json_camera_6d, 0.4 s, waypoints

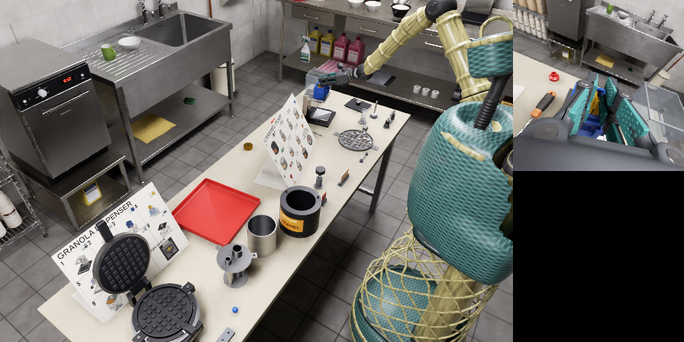R 359 -485 2108, -82 7 57, 43 -60 68, 14. Base. Camera 2077, -1 -75 -66
{"arm": {"position": [0.359, -0.485, 2.108], "rotation": [-0.387, -0.800, -0.459, 0.427, -0.597, 0.679], "gripper": 0.014}, "base": [0.000, 0.000, 0.000]}

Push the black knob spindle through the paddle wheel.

{"arm": {"position": [0.371, -0.480, 2.086], "rotation": [-0.387, -0.799, -0.460, 0.428, -0.597, 0.678], "gripper": 0.014}, "base": [0.000, 0.000, 0.000]}
